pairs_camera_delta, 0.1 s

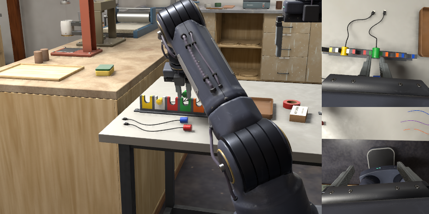R 347 -134 992, 2 95 31, 99 3 -15, 110. L 79 -42 1382, 13 71 69, 97 7 -25, 21. Camera 476, -1 -95 -31

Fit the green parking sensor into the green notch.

R: position x=+0 y=+0 z=+0 rotation rx=+0.1 ry=+0.0 rz=+0.0 | L: position x=+1 y=+10 z=+4 rotation rx=+0.6 ry=+0.6 rz=-0.1 grip=-21
